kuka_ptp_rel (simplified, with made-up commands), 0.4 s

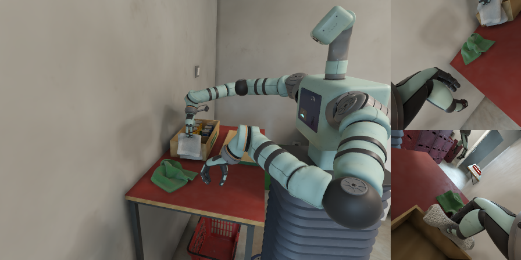R joints 69 57 -68 70 139 -72 -44, 555 -225 138, 0 0 -100, 18 98 0, 3, tips 11 27 104, 18 41 105, 3 44 106. L joints 39 66 -41 128 71 -81 69, 430 203 145, 0 0 -100, -94 35 0, 30, tips 12 -18 104, 17 -60 105, 3 -61 105. Torso joints 317. Base. Camera 442 850 564, 8 -94 -34, -100 -8 0

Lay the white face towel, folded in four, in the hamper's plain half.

R: PTP_REL {A1 -5.68, A2 2.22, A3 2.76, A4 -3.45, A5 2.09, A6 -2.28, A7 -7.40}
R: GRIP(0.0)
L: GRIP(29.6)
